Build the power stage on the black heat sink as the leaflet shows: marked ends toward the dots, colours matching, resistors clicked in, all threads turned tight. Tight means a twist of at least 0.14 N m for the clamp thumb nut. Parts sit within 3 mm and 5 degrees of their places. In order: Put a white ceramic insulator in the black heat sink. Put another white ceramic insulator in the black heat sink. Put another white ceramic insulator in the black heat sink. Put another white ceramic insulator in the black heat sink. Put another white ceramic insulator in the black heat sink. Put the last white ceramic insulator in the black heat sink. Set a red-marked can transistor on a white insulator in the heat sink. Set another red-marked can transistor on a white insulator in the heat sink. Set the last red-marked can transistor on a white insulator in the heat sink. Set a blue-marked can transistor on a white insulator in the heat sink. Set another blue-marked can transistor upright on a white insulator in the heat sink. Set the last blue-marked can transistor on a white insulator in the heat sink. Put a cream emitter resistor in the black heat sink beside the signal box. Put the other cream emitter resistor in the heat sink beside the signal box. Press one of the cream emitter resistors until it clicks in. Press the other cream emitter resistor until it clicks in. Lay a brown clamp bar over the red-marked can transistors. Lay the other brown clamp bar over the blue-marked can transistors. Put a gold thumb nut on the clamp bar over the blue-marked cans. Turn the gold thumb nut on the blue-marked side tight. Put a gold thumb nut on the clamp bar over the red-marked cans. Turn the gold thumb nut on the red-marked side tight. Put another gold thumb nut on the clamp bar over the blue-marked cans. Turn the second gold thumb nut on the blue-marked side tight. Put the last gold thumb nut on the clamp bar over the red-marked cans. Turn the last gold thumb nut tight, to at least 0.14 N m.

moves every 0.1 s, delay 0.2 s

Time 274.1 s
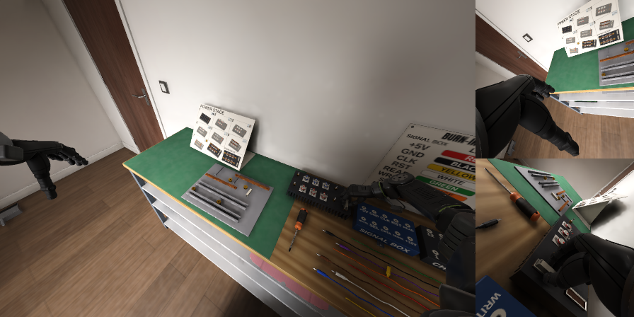C541 R619648350495600505412493547010t513528605i519551605m506551606r492536547l482535543e614576279 L406563311500600500513500401081t513510603i518411604m503410605r489410602l476412586e370543227

Ri500503500r500498505l501498503
Ri500501500r500499504l501498504
Rl500499502
Rr500500502l500500501
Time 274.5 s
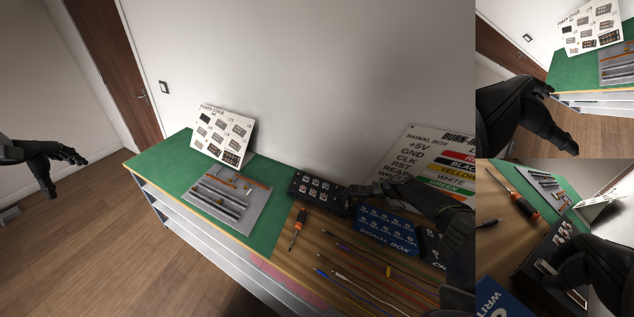C541 R619648350494600505412493547017t513525605i520554605m506554606r492534551l482533546e614576278 L406563311500600500513500401081t513510603i518411604m503410605r489410602l476412586e370543227

Rl500500501
R500497499
R500494499r500500502l500500501
R500489499l500500501
R499485499l500500501
R499481499r500500501l500500501
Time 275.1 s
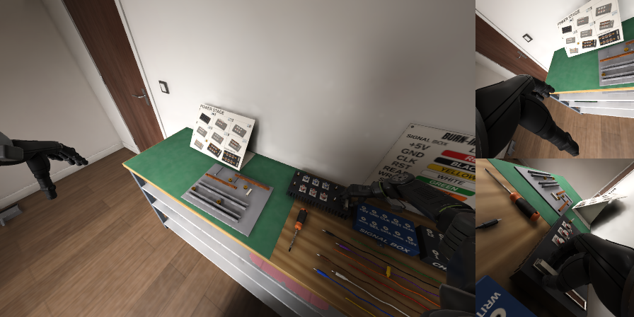C541 R619647350495600505412493547017t513524605i520554605m506554606r492534553l482533548e614575278 L406563311500600500513500401081t513510603i518411604m503410605r489410602l476412586e370543227

R499479499l500500501
R499482499r500499501
R500488498l501500501
hold
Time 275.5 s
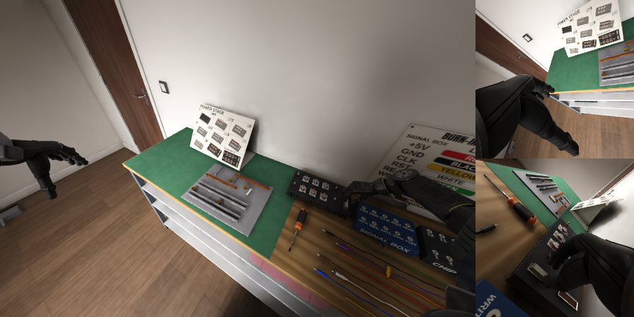C541 R619641350495600505412493547017t513524605i520554605m506554606r492534555l482533549e617572276 L406563311500600500513500401081t513510603i518411604m503410605r489410602l476412586e370543227

hold
hold
hold
Rt500496500i500505501m499497497
Rt499486501i498517502m498487487
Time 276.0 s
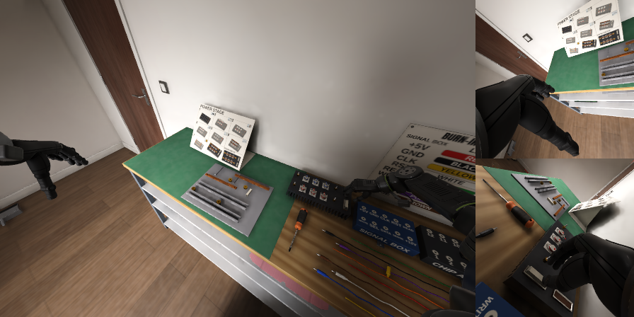C541 R619639350494600505412493547017t513524605i520554605m506554606r492533555l482533550e617571275 L406563311500600500513500401081t513510603i518411604m503410605r489410602l476412586e370543227

Rt499474501i496527501m499482473
Rt500470498i496529498m500488467
Rt501477497i495519496m501495471
Rm501500484
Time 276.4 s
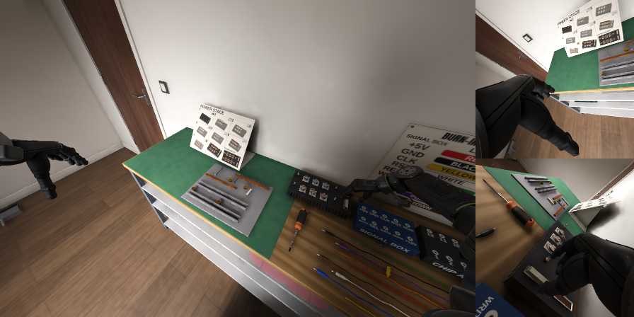C541 R619639349494600505412493547045t512502606i517580607m504537580r492533555l482533550e617571275 L406563311500600500513500401081t513510603i518411604m503410605r489410602l476412586e370543227

Rm501499493
Ri499503499m500500497
hold
Re500496504
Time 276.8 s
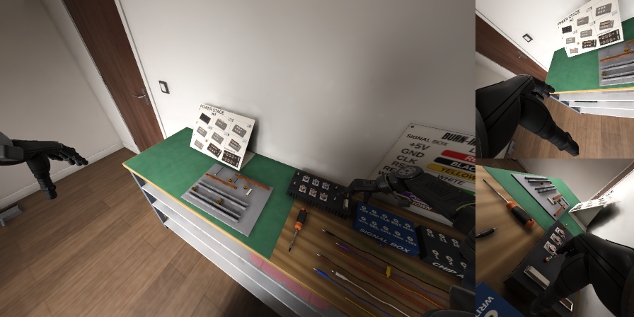C541 R619639350494600505412493547060t513489603i513587605m505536563r492533555l482533550e617571275 L406563311500600500513500401081t513510603i518411604m503410605r489410602l476412586e370543227

hold
Re500492506
hold
hold
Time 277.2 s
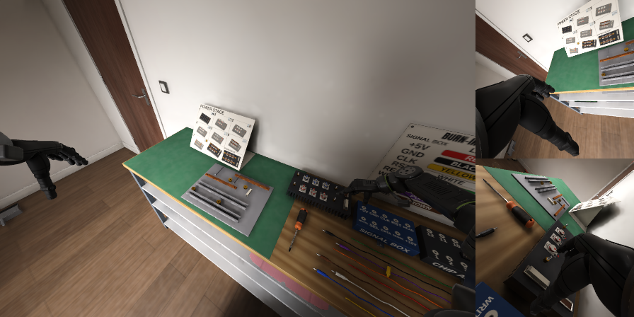C541 R619639350494600505412493547061t513489603i513589604m505537562r492533555l482533550e617570276 L406563311500600500513500401081t513510603i518411604m503410605r489410602l476412586e370543227

Re500497504
hold
hold
hold
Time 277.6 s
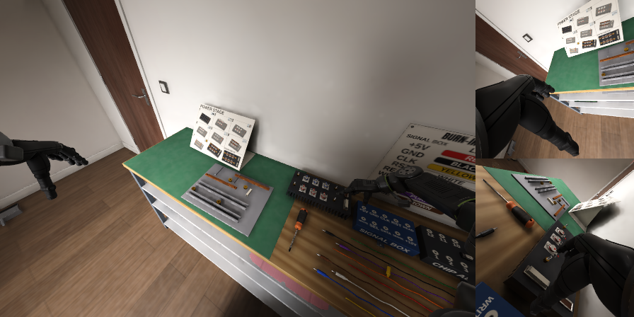C541 R619639350494600505412493547061t513489603i513589604m505537562r492533555l482533550e617568276 L406563311500600500513500401081t513510603i518411604m503410605r489410602l476412586e370543227

hold
R491499501499504500500t500502501i500498501
R481499503499508500500t500507501i500493501
R469499506499514499500t500512501i500489501
R460499508500518499500t500512501i500493501
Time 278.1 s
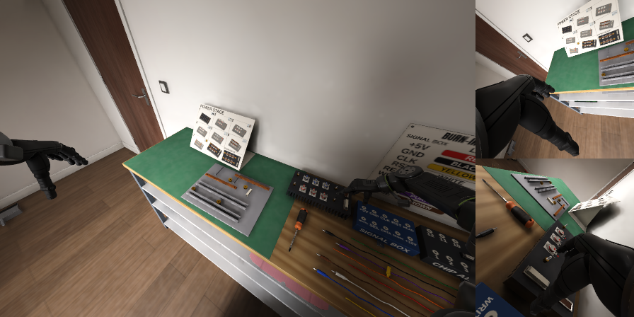C541 R618639350495600505413493549060t513490603i513588604m505537562r492533555l482533550e618567275 L406563311500600500513500401081t513510603i518411604m503410605r489410602l476412586e370543227

R453499509500521499500i500494500
R449499510500522500500t500504499i500496500
R447499510500523500500t500498500i500492501
R447499510500524500500t500497499i500499500e498491508
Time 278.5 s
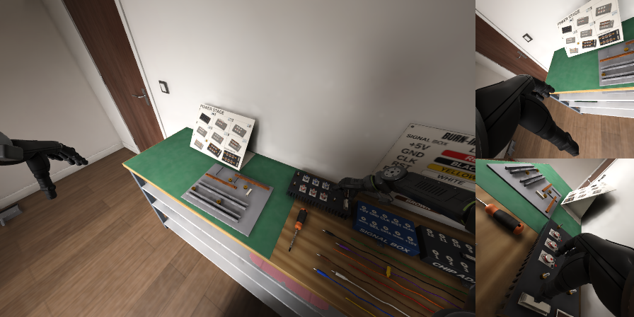C541 R605639353497600504425495566041t513503606i513577605m505537562r492533555l482533550e621564271 L406563311500600500513500401081t513510603i518411604m503410605r489410602l476412586e370543227

R446498511500524501500t500501500i500497500
R446497511500524501500t500515499i500487499m500500498r500501498l500500499
R446497510500523501500t500498500i500502500m500499500r499500500l500500501
R447497511500523501500t500499500i500503500m500500501
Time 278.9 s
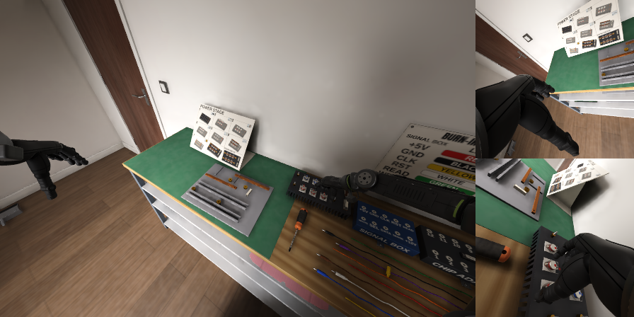C541 R587639357499600504446497584040t513503605i513573606m505537562r492533555l482533550e620561274 L406563311500600500513500401081t513510603i518411604m503410605r489410602l476412586e370543227

R447498512501524500500t500495499i500509500r500500501l500500501
R448498513501525500500
R448498513501525500500
R448498512501525501500
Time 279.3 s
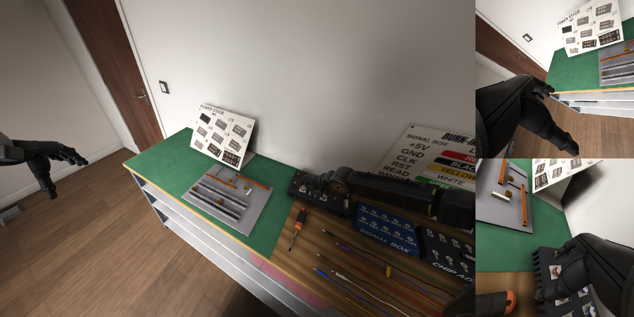C541 R569639360500600502469498595039t513504605i513574606m505537562r492534555l482533550e614564283 L406563311500600500513500401081t513510603i518411604m503410605r489410602l476412586e370543227

R448498511500525501500e465514536
R448498511500525500500
R448499511500524500500
R448499511500524500500
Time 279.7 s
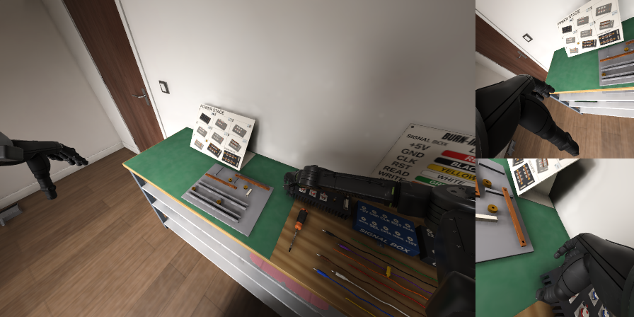C541 R552639365500600502498498600040t513504604i513575606m505537563r492534555l482533550e604569294 L406563311500600500513500401081t513510603i518411604m503410605r489410602l476412586e371543227

R448499511500524501500
R448499511499523501500e441510531
R448500510499523501500e437503529
R450503510499523500500e432496527
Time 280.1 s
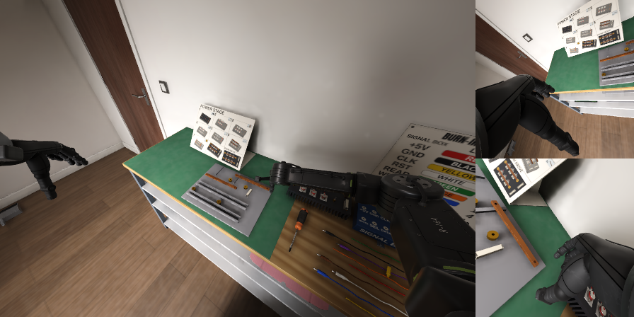C541 R534639369500600501526499597040t513504604i513575606m505537563r492534555l482533550e586574305 L406563311500600500513500401081t513510603i518411604m503410605r489410602l476412586e371543226

R456515508500520500500e433497521
R464527507500516500500e437501514
R478530504501510500500e454503507
R490526502e470504503
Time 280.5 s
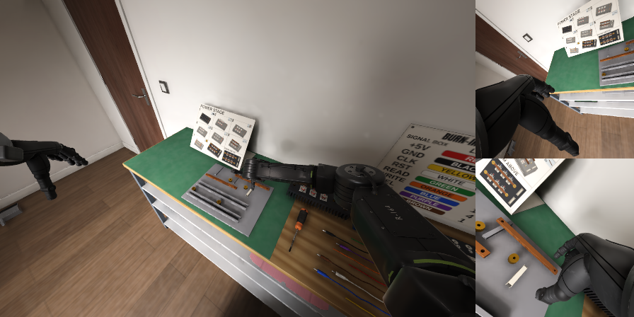C541 R518642372500600500550500587040t513504604i513575606m505537563r492534555l482533550e565574313 L406563311500600500513500401081t513510603i518411604m503410605r489410602l476412586e371543226

R498518500501502500500e484502501
R501511499
R501506499
hold
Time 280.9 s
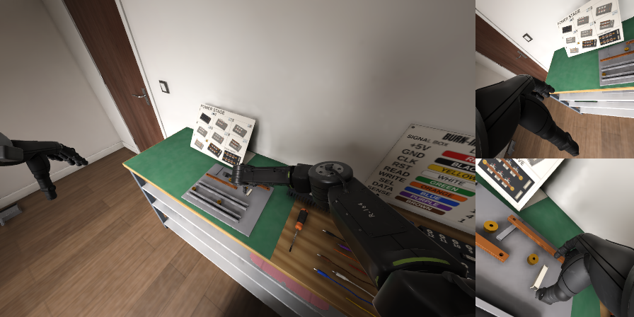C541 R514651373500600500555500583040t513504604i513575606m505537563r492534555l482533550e557574314 L406563311500600500513500401081t513510603i518411604m503410605r489410602l476412586e371543226

hold
hold
hold
hold
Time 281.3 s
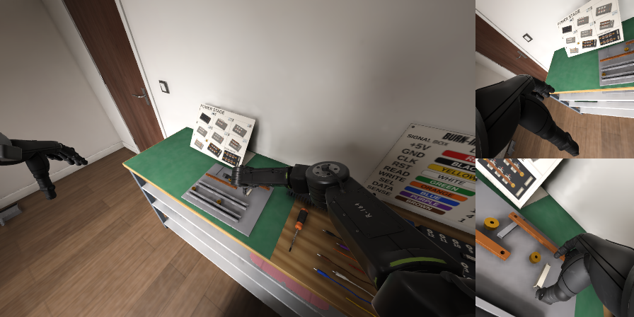C541 R513652373500600500555500583040t513504604i513575606m505537563r492534555l482533550e557574314 L406563311500600500513500401081t513510603i518411604m503410605r489410602l476412586e371543226

hold
R502499499
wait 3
R503505499
R504510499
R504514499
R503514499
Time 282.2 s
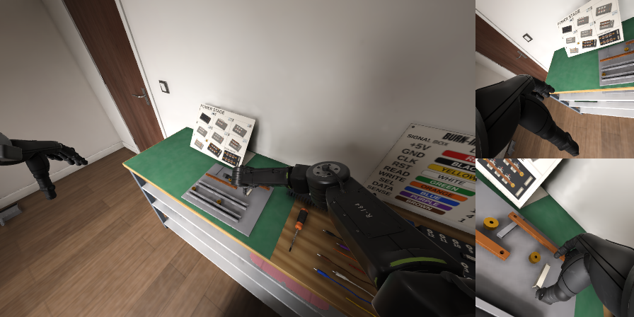C541 R514653373500600500555500583040t513504604i513575606m505537563r492534555l482533550e557575314 L406563311500600500513500401081t513510603i518411604m503410605r489410602l476412586e371543226

R502512499
R501509499
hold
R501502499
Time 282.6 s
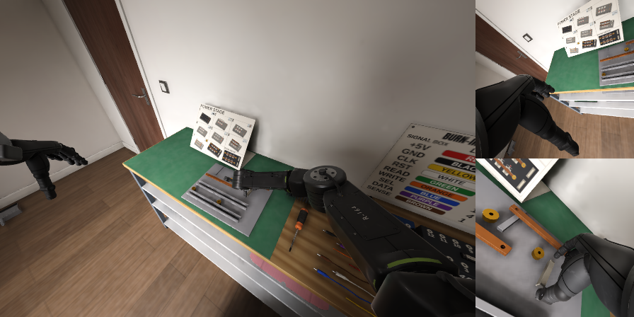C541 R515657373500600500555500583040t513504604i513575606m505537563r492534555l482533550e555578313 L406563311500600500513500401081t513510603i518411604m503410605r489410602l476412586e371543226

hold
hold
hold
Rt500506500i500496500
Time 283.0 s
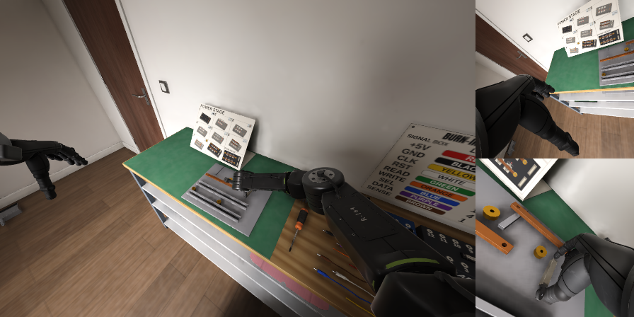C541 R515658374500600500555500583040t513504604i513575606m505537563r492534555l482533550e555579313 L406563311500600500513500401081t513510603i518411604m503410605r489410602l476412586e371543226

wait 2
Rt500504500i500496500
Rt500504500i500496500
Rt500504500i500496500
Rt499500500i500499500
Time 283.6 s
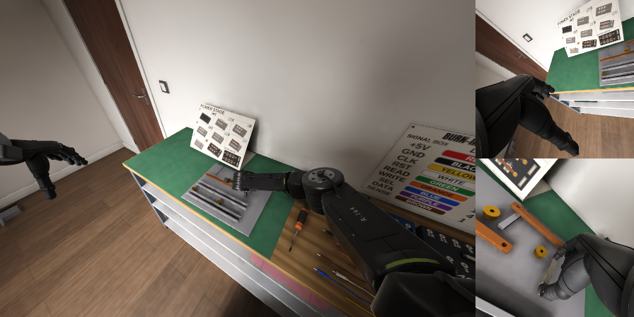C541 R515658374500600500555500583030t513511604i513569606m505537563r492534555l482533550e555579313 L406563311500600500513500401081t513510603i518411604m503410605r489410602l476412586e371543226

Rt500504500i500495500m500500499r500500499l500500499
Rt501509499i501490499m500500497r500500497l500500498
Rt501512499i501488499
Rm500500497l501500498
Rt501513498i501488498m500500497r500500498l501500498
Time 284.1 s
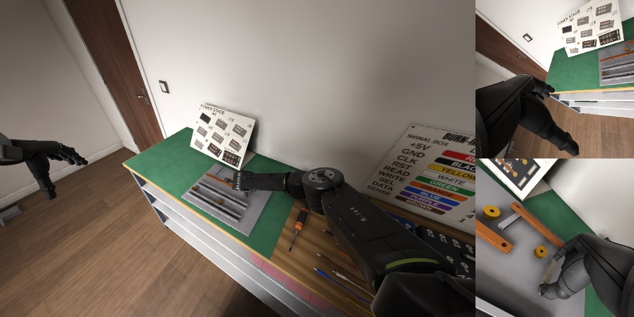C541 R515658374500600500555500583029t513511604i513568606m505537561r492534554l482533549e555579313 L406563311500600500513500401081t513510603i518411604m503410605r489410602l476412586e371543226

Rr500500498
Rm500500497r500500498l500500498
hold
Rm500500498r500500498l500500498
R501498499m500500498r500500498
R501494499
R501489499m500500498r500501498l500501498
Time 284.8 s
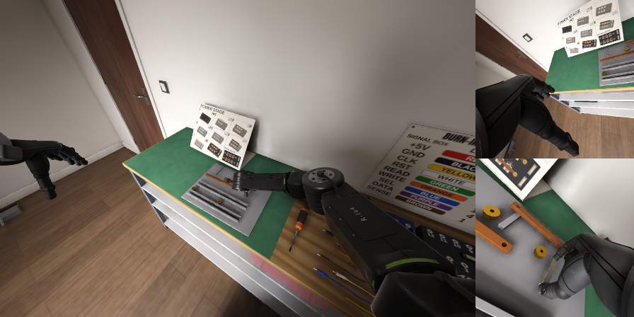C541 R515658374500600500555500583028t513512604i513568605m505537555r492534550l482533545e555578313 L406563311500600500513500401081t513510603i518411604m503410605r489410602l476412586e371543226

R501481499
R502472499
R507461499e515473506
R514454498m500501499r499501499l500501500e523466505
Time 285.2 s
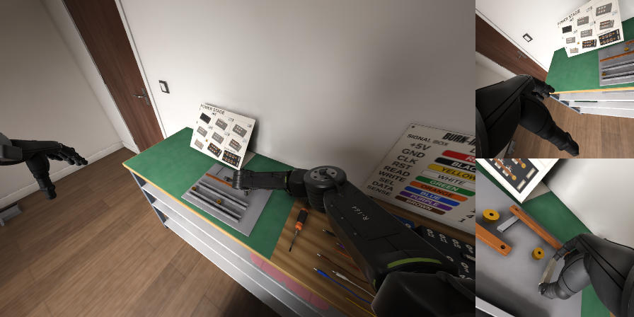C541 R515654374500600500555499583028t513512604i513568605m505537553r492534548l482534543e558576313 L406563311500600500513500401081t513510603i518411604m503410605r489410602l476412586e371543226

R531459497e537468500
R548470495499500501500e549475494
R561483494499499501500e554483489
R567492494e553488485 L502499499
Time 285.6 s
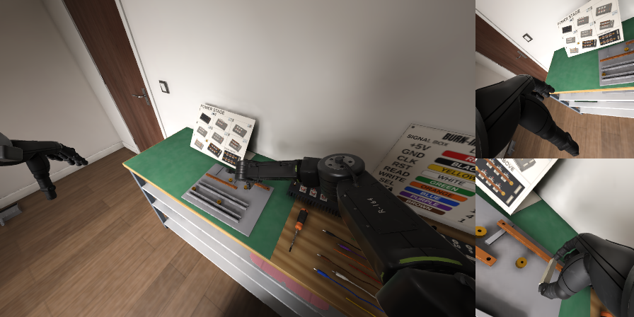C541 R521641373500600501555499583028t513512604i513568605m505538552r491535547l482535543e569566314 L406563311500600500513500401081t513510603i518411604m503410605r489410602l476412586e371543226

R568497494500499500500e551491481
R568499494e548494478
R567500494500499500500e545494476
R567500494e544493473
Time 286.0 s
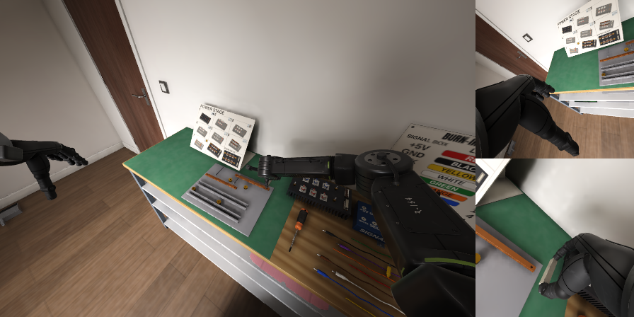C541 R542638372499600500554500584028t513512604i513568605m505538552r491535547l482535543e587562308 L406563311500600500513500401081t513510603i518411604m503410605r489410602l476412586e371543226

R568500494500499501500e540495473
R567499494e538497470
R568499494500499500500e535496469
R567499493500499500500e530496471
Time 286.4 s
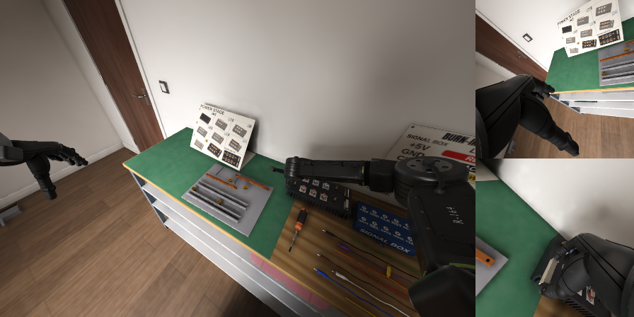C541 R565638370499600500553500585028t513512604i513568605m505538552r491535547l482535543e601560298 L406563311500600500513500401081t513510603i518411604m503410605r489410602l476412586e371543227

R568500493e528496470
R567499494e524497472
R567500494500499500500e520498475
R567500494e517499477
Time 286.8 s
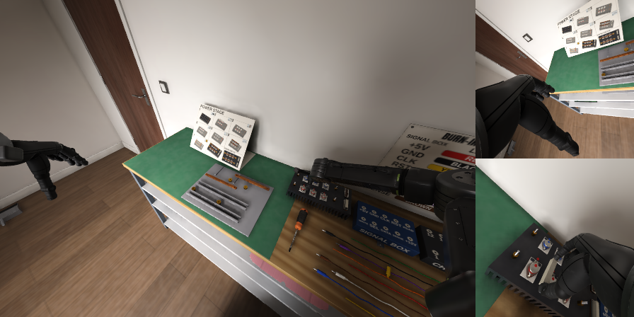C541 R587638368498600500552500585028t513512604i513568605m505538552r491535547l482535543e611559288 L406563311500600500513500401081t513510603i518411604m503410605r489410602l476412586e370543227

R567499494501499500500e515499478
R566500494501499500500e511499483
R563504494
R556509495
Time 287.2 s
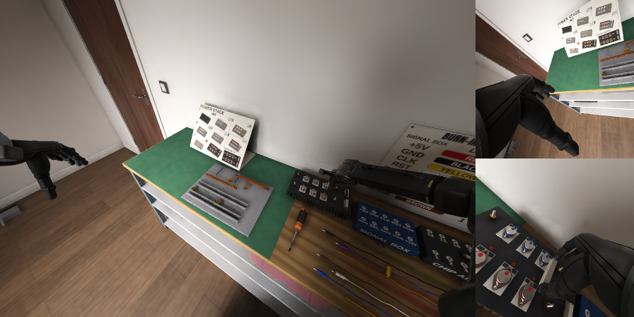C541 R610638367498600500551501586028t513512604i513568605m505538552r491535547l482535543e617558281 L406563311500600500513500401081t513510603i518411604m503410605r489410602l476412586e370543227

R540515496
R522516497
R510514498
R504510498
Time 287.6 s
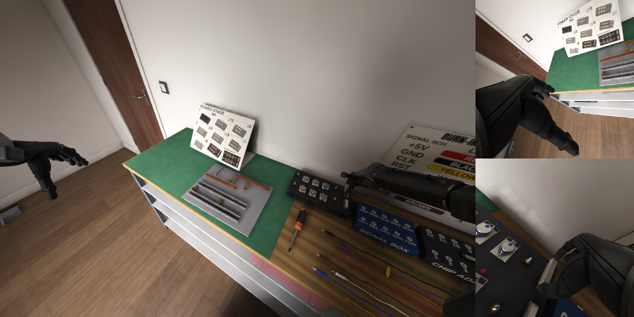C541 R627642365498600501551501586028t513512604i513568605m505538552r491535547l482535543e617560280 L406564311500600500513500401081t513510603i518411604m503410605r489410602l476412586e370543227

R501505499
R500503499500499500500
hold
hold
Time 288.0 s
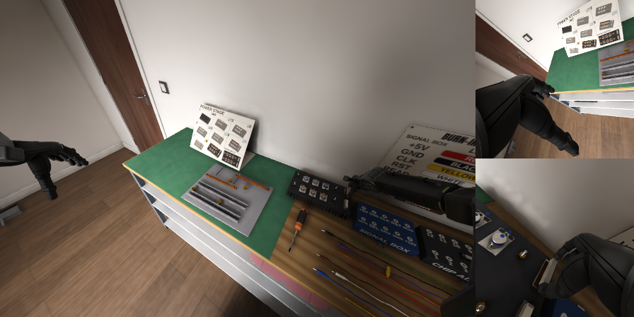C541 R629646365498600501551500586028t513512604i513568605m505538552r491535547l482535543e616562281 L406564311500600500513500401081t513510603i518411604m503410605r489410602l476412586e370543227

hold
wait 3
R498498499
hold
hold
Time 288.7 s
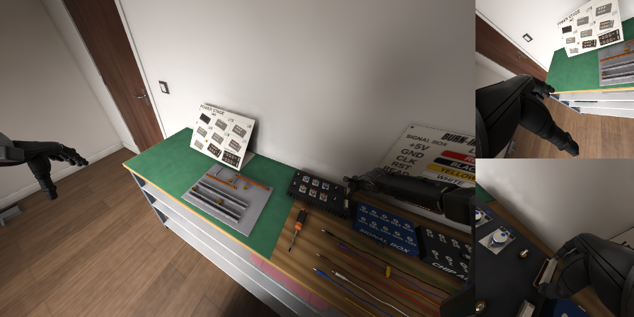C541 R629646365498600501550500587028t513512604i513568605m505538552r491535547l482535543e616562281 L406564311500600500513500401081t513510603i518411604m503410605r489410602l476412586e370543227

hold
R499500499500501500500
R498502499
R498503500
R499503500
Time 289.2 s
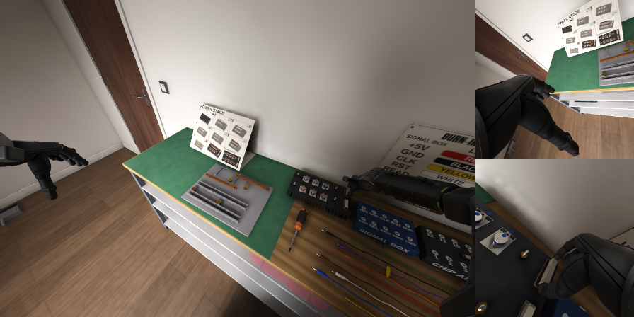C541 R628646365498600501551500586028t513512604i513568605m505538552r491535547l482535543e616562281 L406564311500600500513500401081t513510603i518411604m503410605r489410602l476412586e370543227

R499503499
hold
R499501499
R500501499500500499500
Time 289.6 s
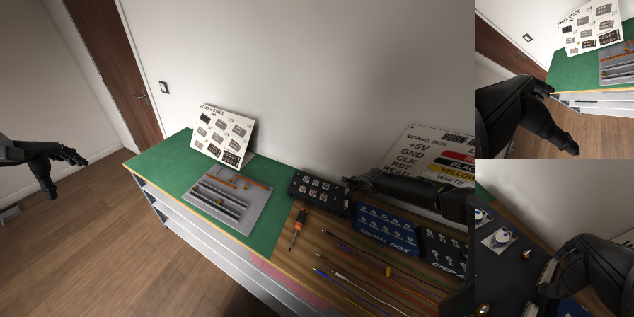C541 R628648365498600501551500586028t513512604i513568605m505538552r491535547l482535543e615562281 L406564311500600500513500401081t513510603i518411604m503410605r489410602l476412586e370543227

hold
hold
hold
Rt501510499i500491499r500501500
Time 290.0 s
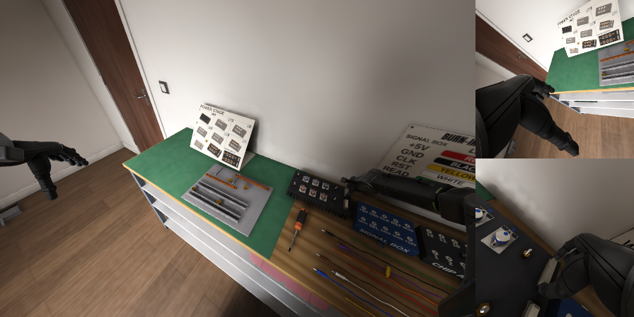C541 R628648365499600501551500586028t513512604i513568605m505538552r491535547l482535543e615563282 L406564311500600500513500401081t513510603i518411604m503410605r489410602l476412586e370543227

Rt500503500i500497500
Rt500499500i500501500r500499500
Rt500499500r500499500
Rt500498500i500502500
Rt500498500i500502500
Rt500496500i500504500
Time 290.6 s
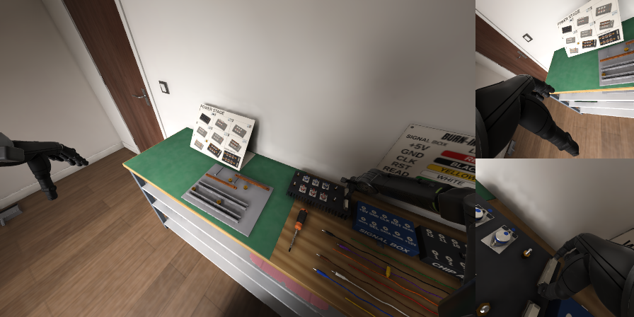C541 R628648365499600501551500586032t513510604i513570605m505538552r491535547l482535543e615563282 L406564311500600500513500401081t513510603i518411604m503410605r489410602l476412586e370543227

Rt500496500i500502500m500499502r500500501l500500501
Rm500499505r500499503
Rm500498506r500501504l500498504
Rm500499506r500499505l500499503
Rm500500505l501498503
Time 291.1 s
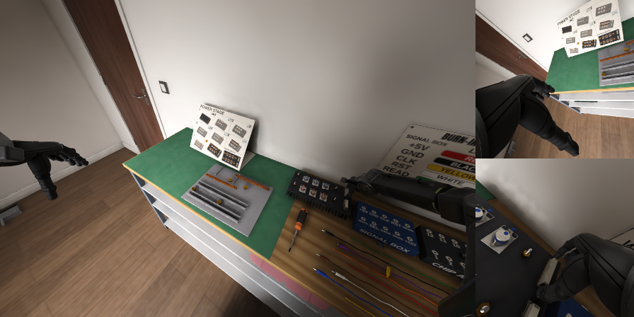C541 R628648365499600501551500586036t513506604i513573605m505537557r492534550l482534545e615563282 L406564311500600500513500401081t513510603i518411604m503410605r489410602l476412586e370543227

R499498499r500499504l501499503
R499494499r500500502
R500489499m500500501r500500502
R500482499l500500501
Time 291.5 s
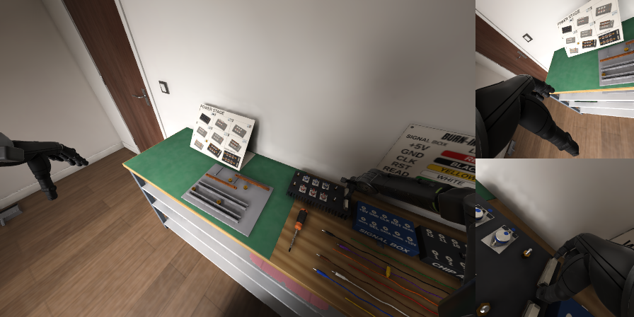C541 R628648365499600501551500586037t513506604i513573605m505537562r492534554l482532549e615562281 L406564311500600500513500401081t513510603i518411604m503410605r489410602l476412586e370543227

R500479498
R500483498
R500490499
hold
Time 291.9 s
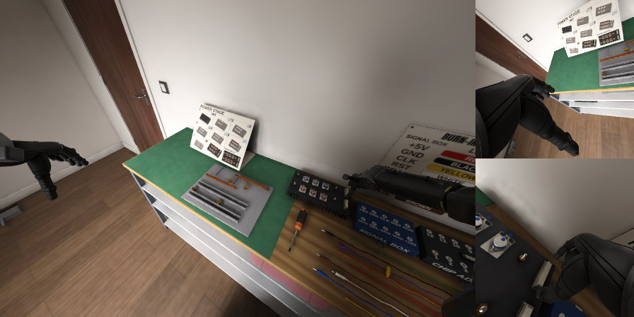C541 R628642365499600501551500586036t513506604i513573605m505536562r492534555l482532550e617560279 L406564311500600500513500401081t513510603i518411604m503410605r489410602l476412586e370543227

hold
hold
hold
Rt504502501i500503500m500500501
Rt524515500i501513498m500499513r500500504l500500501
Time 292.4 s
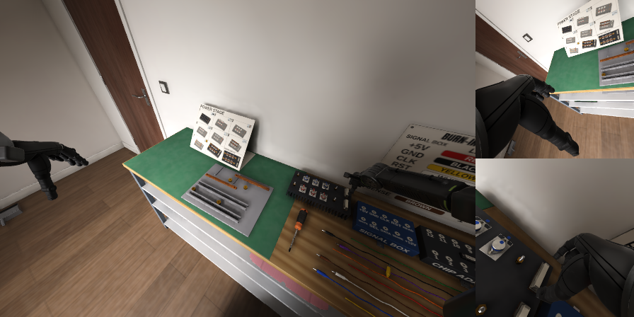C541 R628641365499600501551500586036t513506604i513573605m505536562r492534555l482532550e617560279 L406564311500600500513500401081t513510603i518411604m503410605r489410602l476412586e370543227

Rt543536489i505529491m498524538r499508529l500500512
Rt542554474i507539481m498568537r495543545l494519534
Rt519562462i507531482m499586513r494580527l485555531
Rt493551466i505519486m501567490r495580498l484565512
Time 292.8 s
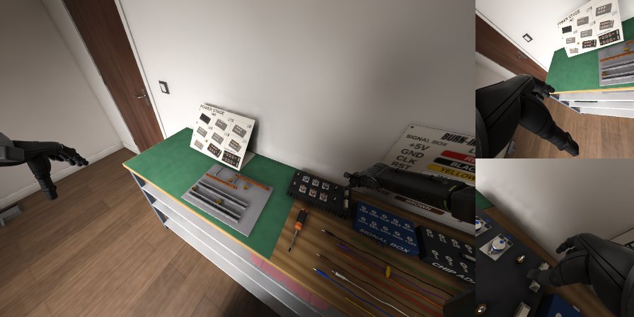C541 R628641365499600501551500586031t554536596i517600598m503558600r491541585l482533564e617560279 L406564311500600500513500401081t513510603i518411604m503410605r489410602l476412586e370543227

Rt486530480i503509491l488552489
Rt490511493i501501499m500507494l496522487
Rt496495504i495482515m499482510r500497502
Rt494482511i492454525m499440511r502459517l501487508
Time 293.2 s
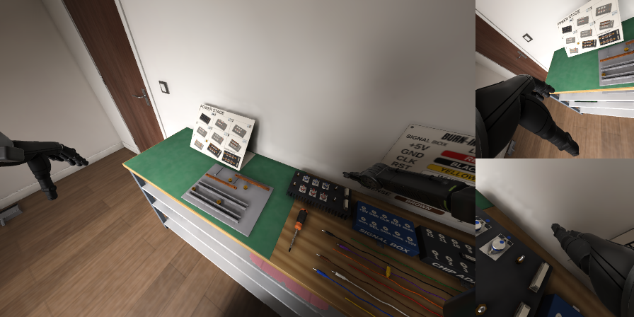C541 R628641365499600501551500586024t550585563i522619583m504624591r485620584l466599575e617560279 L406564311500600500513500401081t513510603i518411604m503410605r489410602l476412586e370543227

Rt485470510i493431520m501422487r505424502l509451510
Rt475463502i498439507m502436464r506424469l515435486
Rt476468496i501463498m503469464r504454459l512450467
Rt483479494i501486497m502492482r501487471l509479466
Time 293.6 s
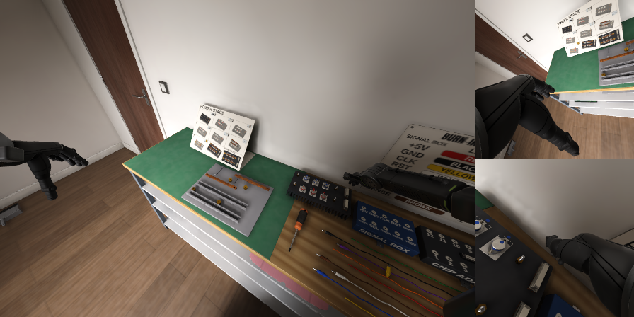C541 R628641365499600501551500586000t535559574i513556608m504545585r490547588l472553584e617560279 L406564311500600500513500401081t513510603i518411604m503410605r489410602l476412586e370543227

Rt493492497i500495499m500498494r500498491
Rt496498497i500496499m500500495r500500495
R499500499500502500500t498498498i500499500m500500496r500500496l500500499
R499500498500504500500i500499500
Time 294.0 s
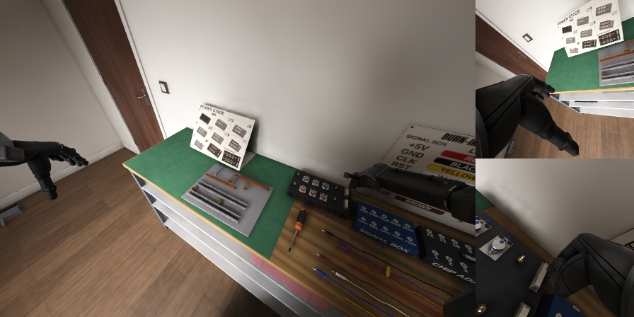C541 R628641365499600501551500586000t519539569i514541605m505537565r491533559l481532550e617560279 L406564311500600500513500401081t513510603i518411604m503410605r489410602l476412586e370543227

R500501498500508500500
R500502498500511500500
R500502498500513499500
R499503498500514499500
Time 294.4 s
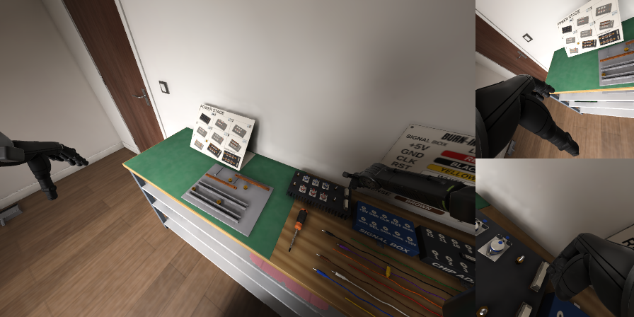C541 R628642365499600500557500582000t518537567i514540605m505537563r491533556l481532550e617560280 L406564311500600500513500401081t513510603i518411604m503410605r489410602l476412586e370543227

R499502498500513499500
R499502498500510499500
R500501498500507500500e496497507
R500500498500504500500
